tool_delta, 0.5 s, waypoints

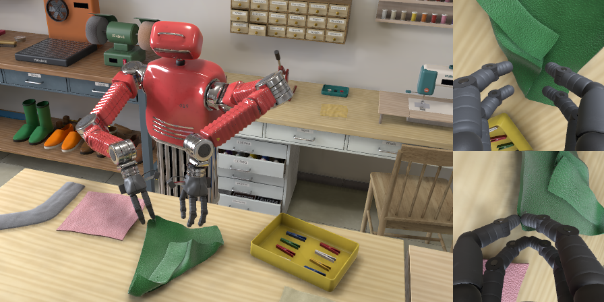R -245 1009 1335, 37 82 -44, 13 -52 -84, 0, tips 17 -18 145, 18 -1 144, -18 4 147, -18 -5 148. L -90 945 1251, -8 98 -20, -38 16 91, 40, tips 19 28 146, 18 -28 147, -18 -28 147, -18 28 147. Camera 1074, 1 49 87, 100 -2 0

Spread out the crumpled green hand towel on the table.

R491489497500500542499t501525487i500467474m500460469r500541468 L437558501483482499501t500500500i500500500m500501500r500500500
